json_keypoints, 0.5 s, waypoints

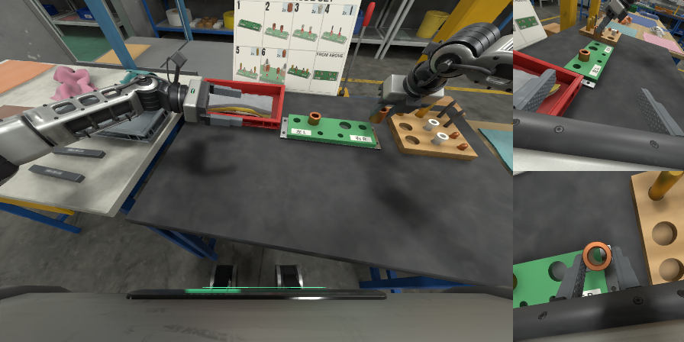R 538 -364 897, 45 -8 -89, -17 -99 0, 36. L 504 51 938, 7 -98 -21, -100 -7 0, 110. Base. Head 0 55. Camera 112 0 1204, 57 0 -82, 0 -100 0
{"right": {"points": [484.1, -354.5, 1004.4, 542.4, -336.4, 897.4, 533.0, -391.1, 897.4]}, "left": {"points": [495.1, 167.8, 962.8, 439.0, 46.0, 937.5, 568.6, 55.6, 937.8]}, "base": [0.0, 0.0, 0.000], "head": [0.001, 0.958]}

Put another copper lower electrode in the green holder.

{"right": {"points": [485.9, -281.3, 1000.4, 543.6, -266.3, 893.6, 535.6, -313.1, 893.2]}, "left": {"points": [495.5, 167.5, 963.4, 439.4, 45.7, 938.2, 569.0, 55.2, 938.5]}}
